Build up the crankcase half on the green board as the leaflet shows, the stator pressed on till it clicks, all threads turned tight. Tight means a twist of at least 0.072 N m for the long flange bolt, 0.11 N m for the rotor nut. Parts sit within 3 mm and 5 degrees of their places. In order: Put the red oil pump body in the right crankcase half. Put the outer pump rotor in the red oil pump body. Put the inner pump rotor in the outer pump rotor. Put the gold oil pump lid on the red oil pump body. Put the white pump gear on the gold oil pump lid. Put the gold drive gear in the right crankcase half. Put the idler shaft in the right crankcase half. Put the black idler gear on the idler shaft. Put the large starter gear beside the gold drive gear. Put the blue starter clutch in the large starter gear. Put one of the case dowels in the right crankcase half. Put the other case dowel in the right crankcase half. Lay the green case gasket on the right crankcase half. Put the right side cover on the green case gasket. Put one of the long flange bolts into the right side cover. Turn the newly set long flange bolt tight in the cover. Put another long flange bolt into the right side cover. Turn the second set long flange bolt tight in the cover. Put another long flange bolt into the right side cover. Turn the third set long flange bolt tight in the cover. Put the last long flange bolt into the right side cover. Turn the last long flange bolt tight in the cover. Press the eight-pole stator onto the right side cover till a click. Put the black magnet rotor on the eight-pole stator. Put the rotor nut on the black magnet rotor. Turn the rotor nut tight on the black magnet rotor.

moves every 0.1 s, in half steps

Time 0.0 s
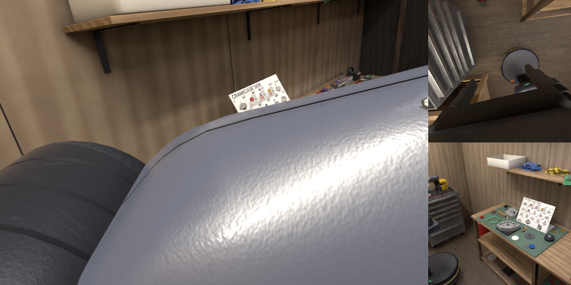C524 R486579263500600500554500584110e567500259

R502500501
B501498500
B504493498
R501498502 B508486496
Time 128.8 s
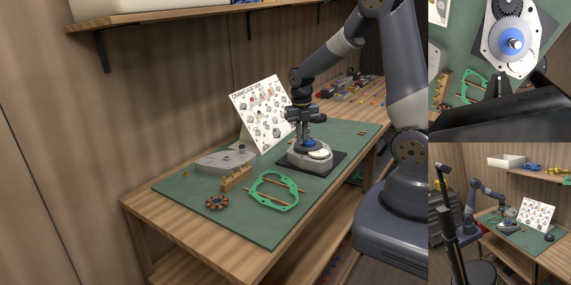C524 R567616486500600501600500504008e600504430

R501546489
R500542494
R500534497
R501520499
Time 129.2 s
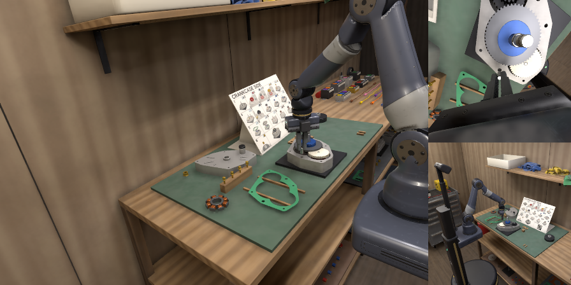C524 R567625485500600500600500504008e597506435

R501506499
R501500499
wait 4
R501500501
hold
hold
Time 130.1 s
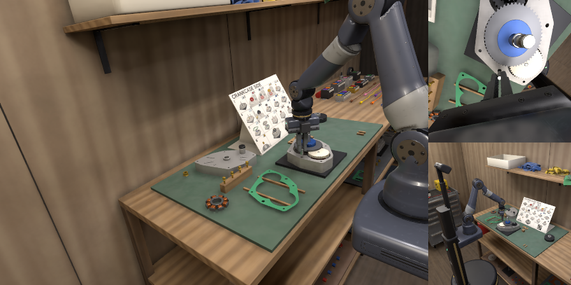C524 R567626485500600500600500504008e597506436

hold
R500508500
R500516500
R501518499
R501518499
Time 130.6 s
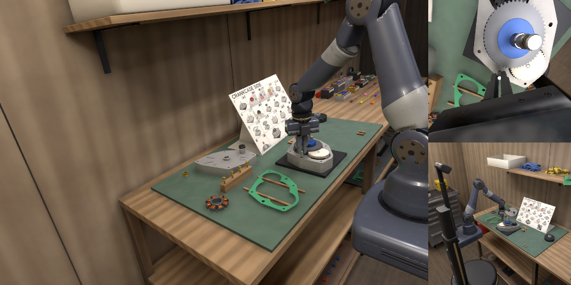C524 R567629485500600500600500504008e596507437

R501518499
R500516500
R500510500
hold
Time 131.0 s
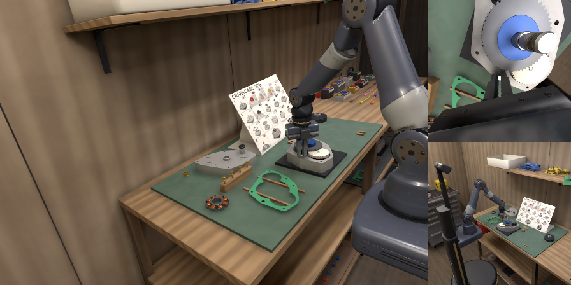C524 R567632485500600500600500504008e594509439

hold
R501498499500502500507
hold
hold
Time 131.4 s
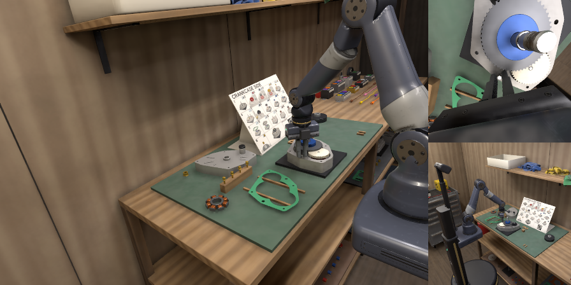C524 R567632485500600500600500503015e594509439

hold
R500496500
R500474500
R501450501
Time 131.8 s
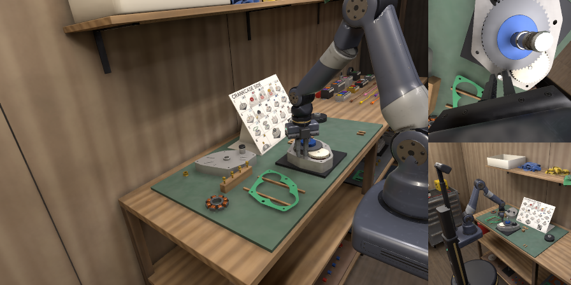C524 R566630485500600500600500503015e595508438

R503432503
R503424506
R505422514
R506426527500498500515
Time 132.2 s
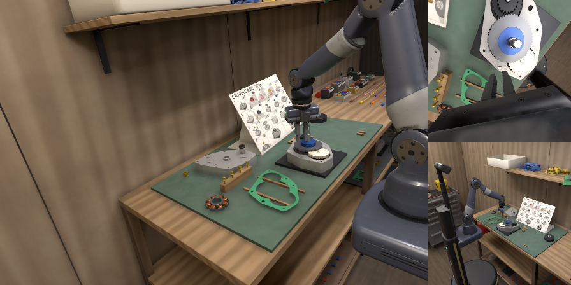C524 R567614487500600501600500504015e600503430

R509432549
R513442564
R514466569
R514490569
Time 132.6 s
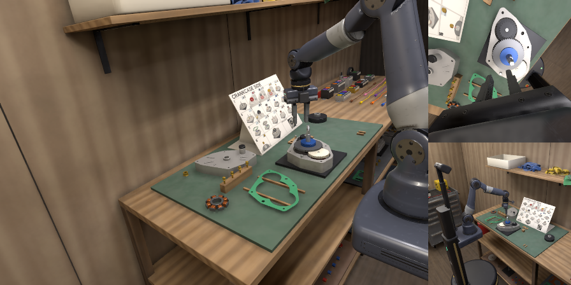C524 R569602499499600500600501504030e602504433

R515506579
R517514593
R519528607500498500500
R522540613
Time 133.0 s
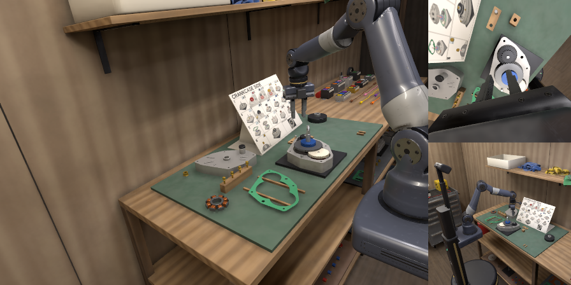C524 R572605519500600500600500505030e600512448

R522552613
R521558609
R518564597503498500500
R516566586
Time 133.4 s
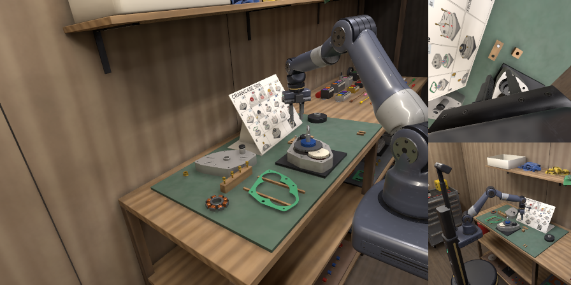C524 R576616541500600499600500506030e598529468

R511562563
R507558540
R505550520
R502542509
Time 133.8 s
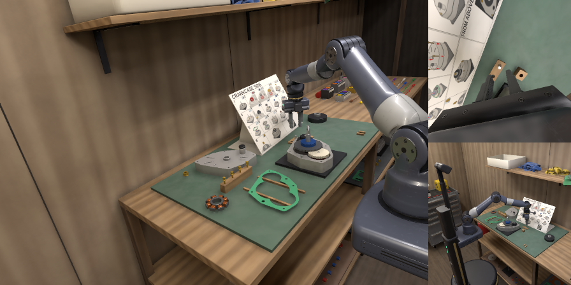C524 R578631554500600500600500506030e598542478

R500522503
hold
hold
hold
R501498499
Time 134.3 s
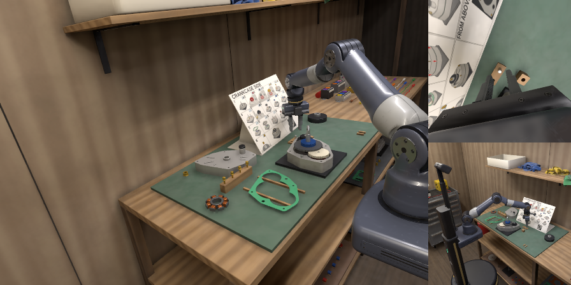C524 R578634554500600501600500506030e598543479

hold
R501506499
R502518496
R502526496
R500528497
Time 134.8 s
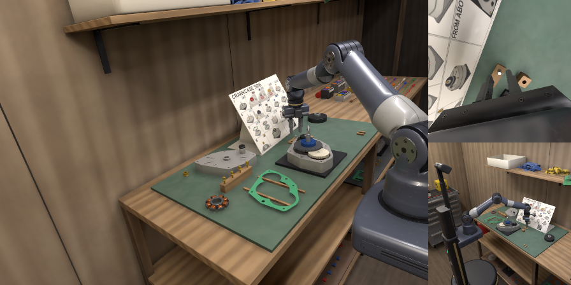C524 R579637554500600501600500506030e598545479

R500526497
R500518497
R501510499
R501504499
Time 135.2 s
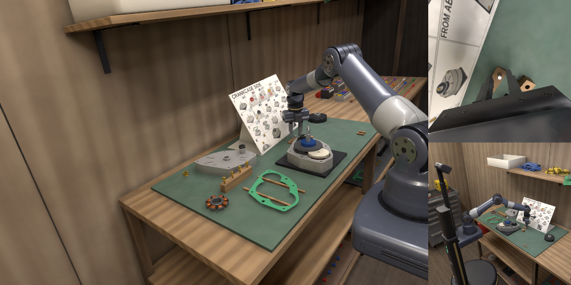C524 R578642554500600500600500506030e597547481

hold
R500498497500500500476
hold
hold
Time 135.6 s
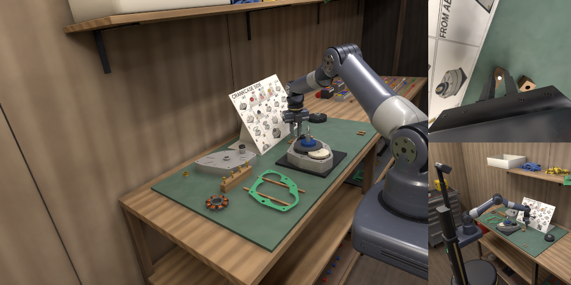C524 R578642554500600500600500506022e597547481

R501498499
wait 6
R500498497
hold
hold
hold
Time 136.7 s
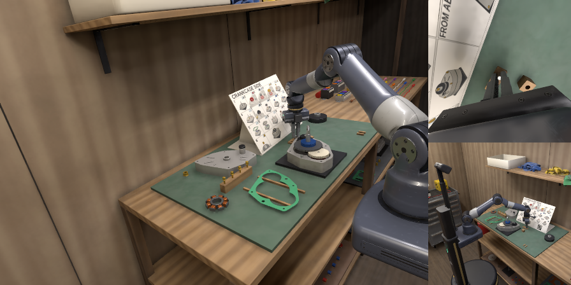C524 R578642554500600500600500506009e597547481

R501476499
R502452496
R506442486500496500500
R508446473500490500500
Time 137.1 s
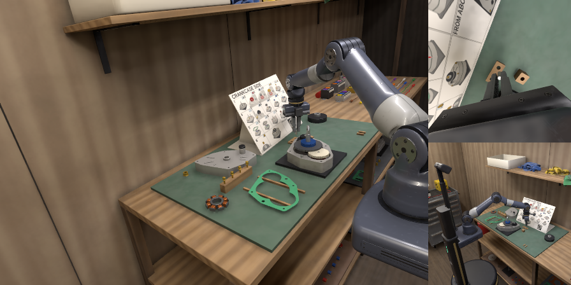C524 R579633552500600500600500509009e598542478

R516446455500484500500
R523450433500476500500
R531454409500468500500
R536458394500462500500
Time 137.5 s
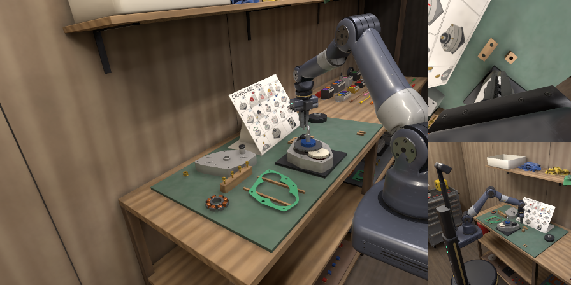C524 R585623536500600501596500529009e601526467

R537466393500462500500
R533478402499466499500
R526498425499474499500
R518516448499480501500
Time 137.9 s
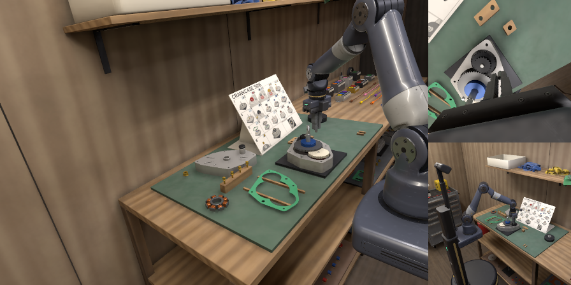C524 R591620517500600501587500550009e606513451

R510530472499488501500
R505532487
R503522494
hold
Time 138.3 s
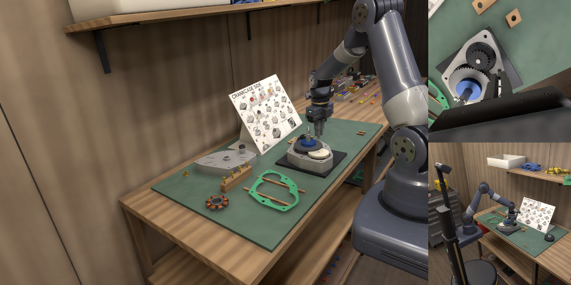C524 R592626515499600501585500553009e606513452

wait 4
R500500500
hold
hold
hold
R500508500
R500516500
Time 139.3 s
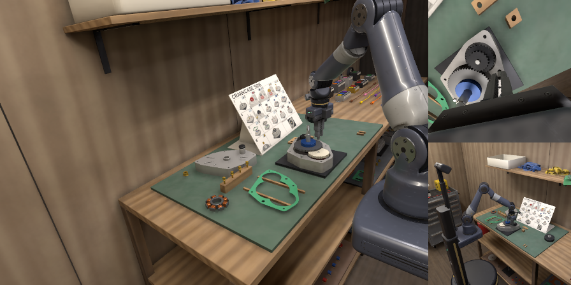C524 R592627515499600501585500553009e606513452

R500520500
R499518499
R500518497
R501516499
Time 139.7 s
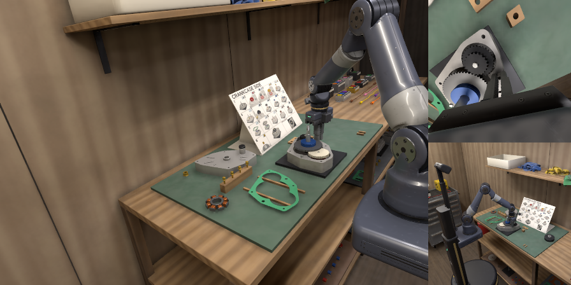C524 R592632515499600501585500553009e605515455

R501510499
hold
hold
R500498500500500500507
hold
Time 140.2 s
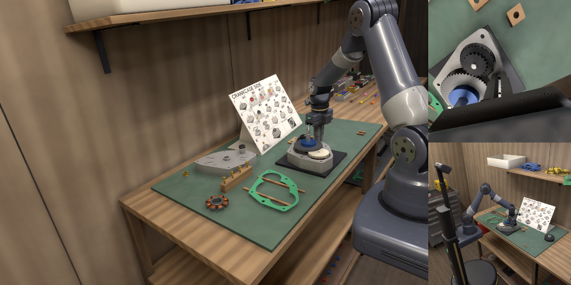C524 R592632515499600501585500553009e605516455

hold
hold
R501496499
R501474499
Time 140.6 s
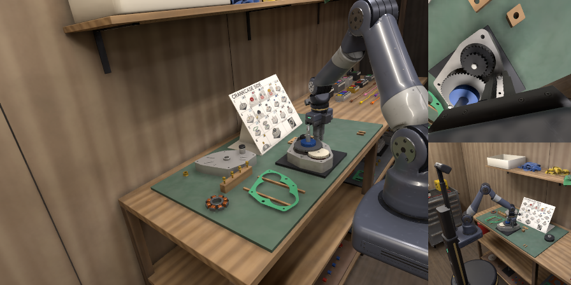C524 R592632515499600500585500553016e605516455

R500450497
R497434497500498500500
R494424497500496500500
R490422492500494500500
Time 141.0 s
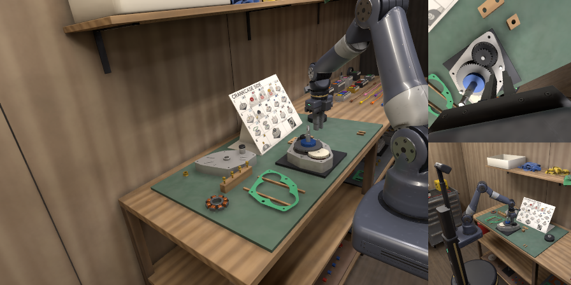C524 R591617514499600501584500555016e607511448

R482426486500490500523
R466430480500484500500
R452436474499476499500
R445456469499472499500
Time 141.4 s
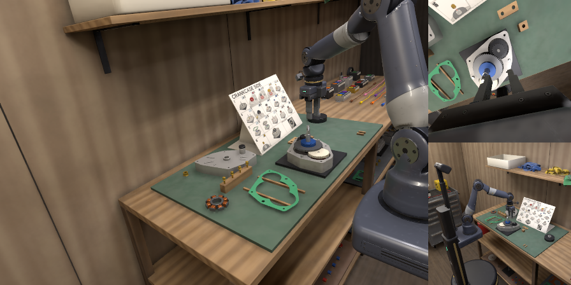C524 R583602510500600501575500566039e606506439

R442478469500472500500
R439494466500470500500
R431504463500464500500
R414516454499456501500
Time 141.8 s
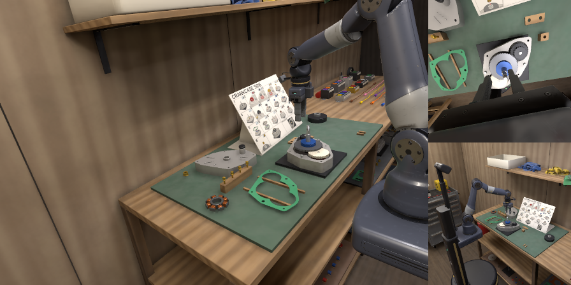C524 R568602502500600501555499583039e602505435

R402530446499452501500
R399544446500450500500
R405552449500452500500
R413558452499456501500
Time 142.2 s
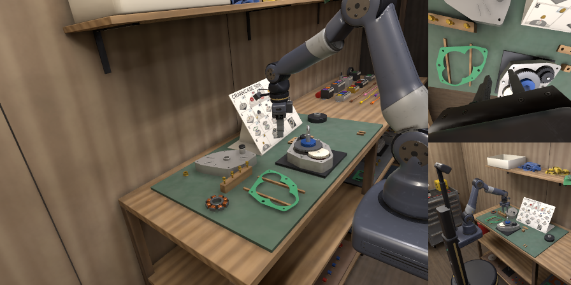C524 R546612490500600500521500598039e592507435

R424562458500462503500
R448560469500474503500
R467554482500482500500
R483548491500490500500
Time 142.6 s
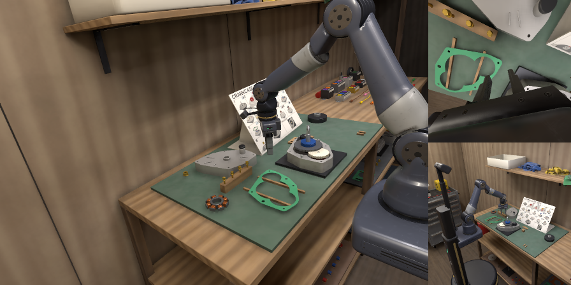C524 R536625484500600500503500600039e582512438

R493542495
R499524499
hold
hold
hold
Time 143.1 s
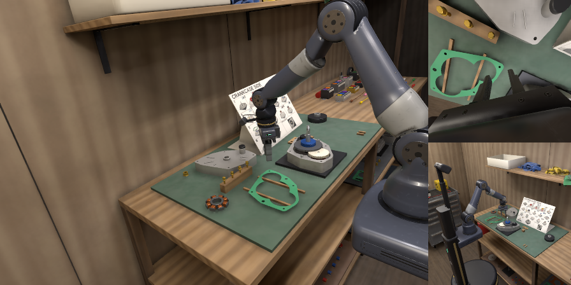C524 R535629484500600500502500600039e579515440

hold
R503498500
R504498499
R504498499
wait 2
R501516499
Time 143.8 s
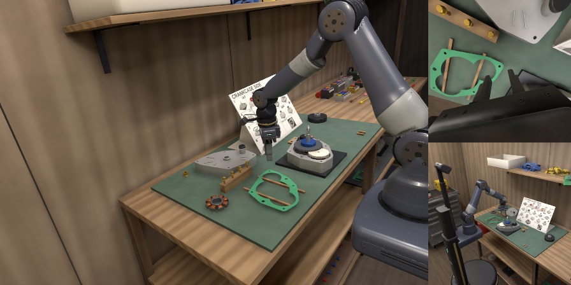C524 R535629484500600500502500600039e580514440

R501532499
R501540499
R501542499
R501540499
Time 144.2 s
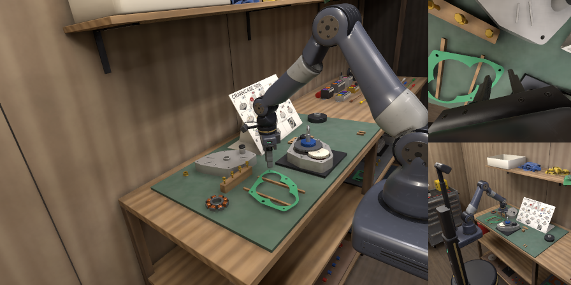C524 R535637484500600500502500600039e576518443

R503536500
R503530500
R500520500
R500510500
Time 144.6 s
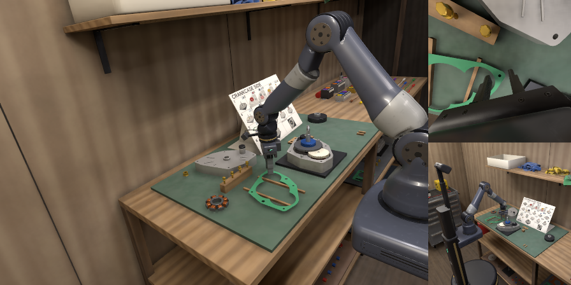C524 R535644484500600500502500600039e574521446

hold
hold
R501498499501498501497
hold
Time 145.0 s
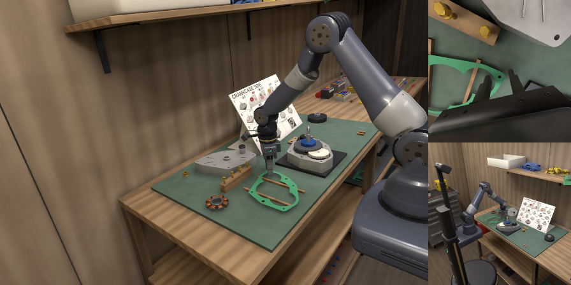C524 R535645484500600500502500600039e573521446

R501498499500500500500
R503498500500500500497
hold
R503498500500500500497
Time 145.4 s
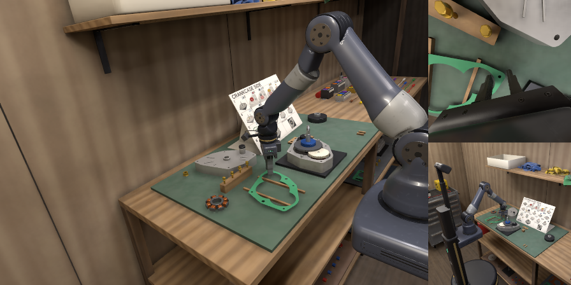C524 R535644484500600501502499600033e574521446

R501500499
R501500499500500500497
hold
R501498499500500500497
